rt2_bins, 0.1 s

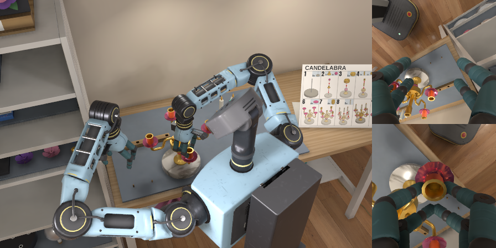R 374 -51 215, 2 0 -100, -38 92 -1, 22, tips 18 -19 130, 19 20 130, -19 5 126, -19 -5 126. L 383 221 359, 6 -9 -99, 81 58 0, 65, tips 18 40 131, 19 -41 131, -19 -40 131, -19 40 131. Base. Camera -411 583 1285, 57 -46 -68, -65 -76 -3

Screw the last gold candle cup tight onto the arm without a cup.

0 129 125 128 129 127 99 238 128 128 128 128 128 128 128 128 128 128 128 128 128 128 128 128 128 128 106 128 128 128 128 128 128 128 128 128 128 128 128 128 128 128
